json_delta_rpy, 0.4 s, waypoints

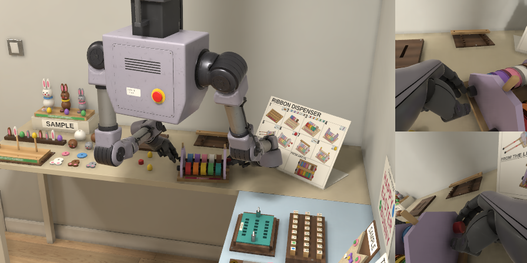R 509 -56 847, -28 86 -43, 96 29 -5, 34, tips 15 24 124, 23 72 125, 5 73 126, -11 40 66, -27 38 59. L 421 174 848, 4 -59 -81, -94 -30 17, 20, tips 15 -29 124, 22 -64 125, 5 -64 125, -11 -40 66, -27 -38 59. Base. Camera -1328 -777 1849, 83 40 -40, 43 -90 0

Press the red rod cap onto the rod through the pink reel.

{"right": {"position": {"x": -0.7, "y": 0.0, "z": -0.3}, "grip": 0.29, "thumb": {"thumb_x": 0.0, "thumb_y": 6.4, "thumb_z": 0.0}, "index": {"index_x": 0.0, "index_y": 1.0, "index_z": 0.0}, "middle": {"middle_x": 0.0, "middle_y": -1.0, "middle_z": 0.0}, "ring": {"ring_x": -0.1, "ring_y": 0.1, "ring_z": -0.1}, "little": {"little_x": -0.5, "little_y": -0.1, "little_z": -0.5}}, "left": {"position": {"x": -0.5, "y": -0.6, "z": -0.2}, "thumb": {"thumb_x": 0.0, "thumb_y": -0.2, "thumb_z": 0.0}, "index": {"index_x": -0.1, "index_y": -0.5, "index_z": 0.5}, "middle": {"middle_x": 0.0, "middle_y": 0.6, "middle_z": 0.0}, "ring": {"ring_x": -0.3, "ring_y": -0.8, "ring_z": -0.8}, "little": {"little_x": -0.2, "little_y": 0.3, "little_z": -0.2}}}
